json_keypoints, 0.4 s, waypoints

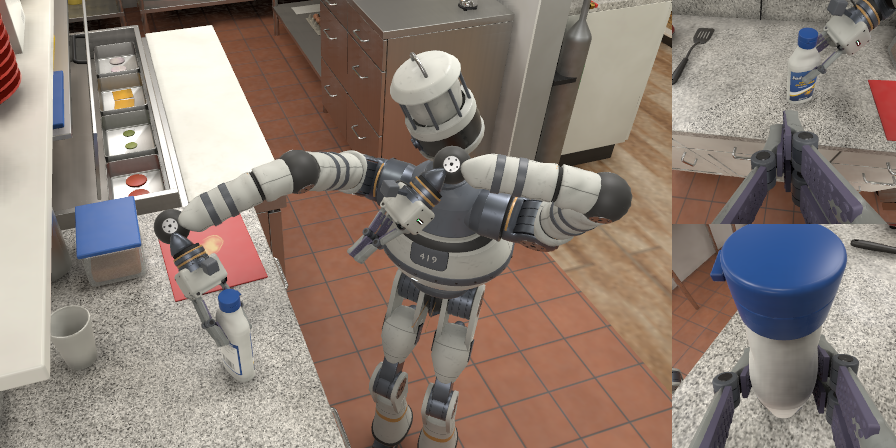R 526 -246 1029, 27 69 -67, 93 -36 0, 45. L 366 -48 1178, 60 -48 -64, -63 -78 0, 0. Camera 1173 304 1981, -69 -34 -64, -45 89 0
{"right": {"points": [494.3, -328.9, 1109.1, 495.9, -234.0, 1028.8, 556.5, -257.0, 1028.9]}, "left": {"points": [294.6, 10.6, 1254.6, 359.9, -55.3, 1177.7, 372.5, -39.7, 1177.7]}}

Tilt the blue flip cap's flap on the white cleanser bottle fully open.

{"right": {"points": [486.7, -317.3, 1123.1, 498.4, -224.4, 1042.9, 550.0, -248.4, 1042.8]}, "left": {"points": [329.3, -21.6, 1234.3, 395.4, -90.4, 1160.7, 408.5, -74.7, 1160.7]}}
